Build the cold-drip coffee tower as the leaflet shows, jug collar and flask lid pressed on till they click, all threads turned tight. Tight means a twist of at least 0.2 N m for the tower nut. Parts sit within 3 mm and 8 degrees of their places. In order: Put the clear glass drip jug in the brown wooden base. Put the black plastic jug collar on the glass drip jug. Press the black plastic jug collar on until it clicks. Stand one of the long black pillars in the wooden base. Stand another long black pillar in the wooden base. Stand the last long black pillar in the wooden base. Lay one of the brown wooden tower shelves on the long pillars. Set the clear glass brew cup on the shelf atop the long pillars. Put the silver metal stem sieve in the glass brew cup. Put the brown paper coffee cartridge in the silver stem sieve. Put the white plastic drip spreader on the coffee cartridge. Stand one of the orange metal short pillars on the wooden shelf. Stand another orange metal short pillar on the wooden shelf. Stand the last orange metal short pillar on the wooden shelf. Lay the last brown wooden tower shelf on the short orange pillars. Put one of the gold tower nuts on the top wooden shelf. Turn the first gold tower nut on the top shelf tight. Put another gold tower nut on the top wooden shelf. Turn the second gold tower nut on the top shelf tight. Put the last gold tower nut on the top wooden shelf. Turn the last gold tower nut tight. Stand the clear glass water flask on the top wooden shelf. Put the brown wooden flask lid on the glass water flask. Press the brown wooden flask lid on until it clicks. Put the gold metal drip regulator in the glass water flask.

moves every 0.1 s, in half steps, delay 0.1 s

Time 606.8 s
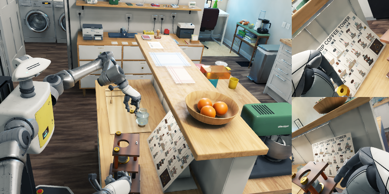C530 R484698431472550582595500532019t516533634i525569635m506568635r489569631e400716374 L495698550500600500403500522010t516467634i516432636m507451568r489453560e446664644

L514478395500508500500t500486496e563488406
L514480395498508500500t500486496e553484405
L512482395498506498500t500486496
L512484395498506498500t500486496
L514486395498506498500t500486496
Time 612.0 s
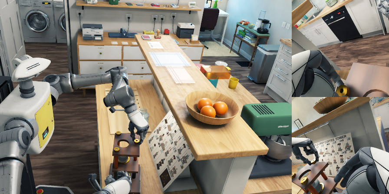C530 R484698431472550582595500532019t516533634i525569635m506568635r489569631e400716374 L504701492500600500428500570009t516467634i516432635m507451568r489453560e470668597

L498498502498612500500t500480494
L498498500498612500500t500481494
L498498500500614502500t500480494
L496498499500614502500t500480494
L496498499500612502500t500480493
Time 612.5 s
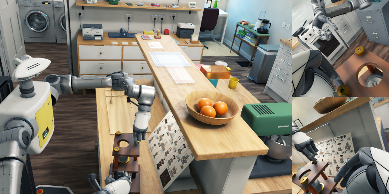C530 R484698431472550582595500532019t516533634i525569635m506568635r489569631e400716374 L504701492500600500522500598009t516467634i516432635m507451568r489453560e472674589

L496496501500604502500t500480493
L496496501502564502500t500480493
L494496501502524500500t500481494
Lt500480494
Lt500480494
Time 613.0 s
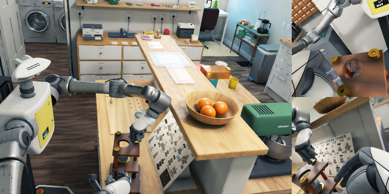C530 R484698431472549582595500532019t516533634i525569635m506568635r489569631e400716374 L504701492499600500579501561009t516467634i516432635m507451568r489453560e472673568

Lt500486496i502514496
L495496503500496498500t500496499i501504499
L495494503498486498500t500500499i500499500
L497492504498456498500t500500499e507502550
L497490506500426498500t500500499i500499500e506506582
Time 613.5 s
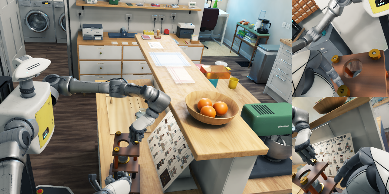C530 R484698431472550582595500532019t516533634i525569635m506568635r489569631e400716374 L504701492500600500576500565012t515469634i517432635m507451568r489453560e472673570

L497492506500404500500i500499500e501504599
L497494506498392500500t500503501i500497500e495490602
L495498503496388499500i500496500
L496498501496388499500t500503500
L496498501498388500500t500501500m500500501r500501501
